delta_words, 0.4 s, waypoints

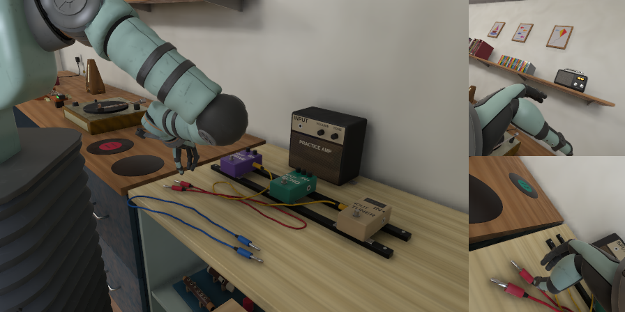R -140 414 893, 0 100 0, 53 0 85, 23, tips 13 22 104, 18 57 106, 3 57 105. L -579 57 1098, 98 14 14, 7 41 -91, 81, tips 13 10 103, 18 -89 104, 3 -89 105. Camera 1234, 0 39 92, 100 0 0

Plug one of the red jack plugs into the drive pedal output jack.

R right 1 down 51 away 2 tipnear 1 open 1t500500500i500500500m500500500 L right 0 tipaway 0
